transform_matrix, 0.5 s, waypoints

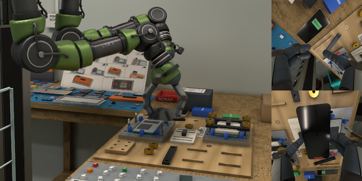R 425 62 88, -1 0 -100, -100 0 1, 70, tips 0 -44 145, 12 43 146, -12 43 147. L 366 341 129, 0 0 -100, 68 -73 0, 28, tips 0 23 129, 12 -22 130, -12 -22 130. Base. Camera 669 -1224 411, -25 95 -20, 97 26 3
right matrix: -0.004 -1.000 -0.005 0.425 -1.000 0.004 -0.001 0.062 0.001 0.005 -1.000 0.088; gripper: 0.070; thumb: 0.000 -0.044 0.145; index: 0.012 0.043 0.146; middle: -0.012 0.043 0.147
left matrix: 0.732 0.681 0.001 0.366 0.681 -0.732 -0.003 0.341 -0.001 0.002 -1.000 0.129; gripper: 0.028; thumb: 0.000 0.023 0.129; index: 0.012 -0.022 0.130; middle: -0.012 -0.022 0.130
base: 0.000 0.000 0.000

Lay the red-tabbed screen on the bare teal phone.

right matrix: -0.003 -1.000 -0.012 0.370 -1.000 0.003 0.001 0.100 -0.001 0.012 -1.000 0.056; gripper: 0.055; thumb: 0.000 -0.041 0.145; index: 0.012 0.040 0.146; middle: -0.012 0.040 0.146
left matrix: 0.732 0.681 0.001 0.366 0.681 -0.732 -0.003 0.341 -0.001 0.003 -1.000 0.129; gripper: 0.029; index: 0.012 -0.023 0.131; middle: -0.012 -0.023 0.131
